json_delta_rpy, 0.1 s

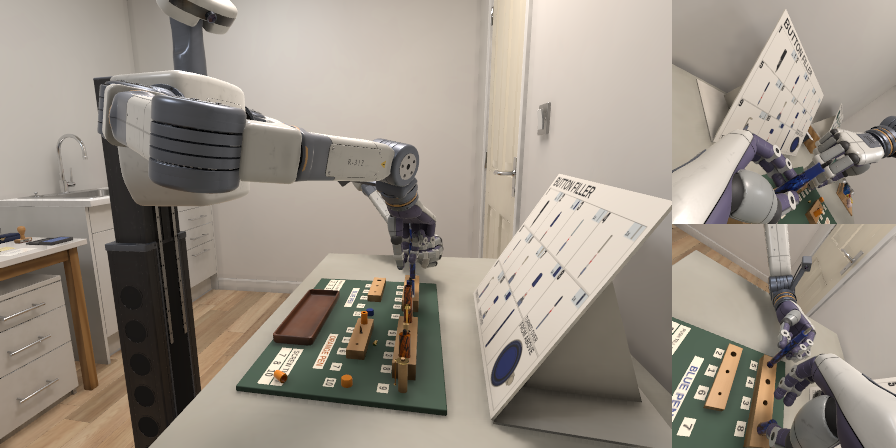R 532 -76 906, 0 0 -100, 31 95 0, 27, tips 15 26 124, 23 68 125, 7 67 125, -10 40 66, -21 39 60. L 546 36 897, -39 -92 0, -92 39 0, 9, tips 15 -36 125, 24 -59 125, 6 -60 125, -10 -43 56, -22 -41 51. Base. Camera 570 -825 1121, -22 96 -18, 97 22 -3

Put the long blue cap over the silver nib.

{"right": {"position": {"x": 3.1, "y": -2.3, "z": -1.1}, "rotation": {"roll": 0.0, "pitch": 0.0, "yaw": -3.0}}, "left": {"position": {"x": 0.1, "y": 0.1, "z": -3.0}, "grip": 0.00}}
